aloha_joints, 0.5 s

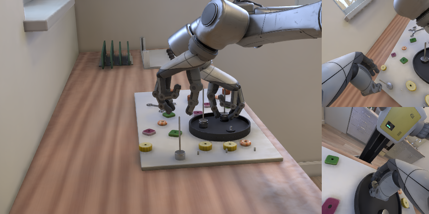R joints 81 40 -68 90 125 -97 -95, 564 -79 44, 1 1 -100, -96 27 -1, 20, tips 16 32 134, 26 68 136, 7 70 135, -11 43 71. L joints 95 59 -89 106 77 -48 45, 714 126 141, -1 0 -100, -87 50 1, 32, tips 15 -27 134, 26 -75 136, 7 -74 135, -11 -44 71. Torso joints 629. Base. Camera 824 1086 473, -7 -94 -32, -100 8 -3
[1.662, 1.036, -1.560, 1.845, 1.340, -0.844, 0.790, 0.30, 0.015, -0.027, 0.134, 0.026, -0.075, 0.136, 0.007, -0.074, 0.135, -0.011, -0.044, 0.071, 1.408, 0.696, -1.180, 1.576, 2.175, -1.691, -1.663, 0.20, 0.016, 0.032, 0.134, 0.026, 0.068, 0.136, 0.007, 0.070, 0.135, -0.011, 0.043, 0.071, 0.629, 0.000, 0.000, 0.000]

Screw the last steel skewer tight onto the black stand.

[1.659, 1.036, -1.561, 1.846, 1.334, -0.842, 0.793, 0.31, 0.015, -0.027, 0.134, 0.025, -0.075, 0.135, 0.006, -0.075, 0.135, -0.011, -0.044, 0.071, 1.361, 0.823, -1.172, 1.710, 2.149, -1.397, -1.271, 0.02, 0.017, 0.047, 0.130, 0.024, 0.060, 0.133, 0.006, 0.061, 0.133, -0.011, 0.043, 0.066, 0.631, 0.000, 0.000, 0.000]
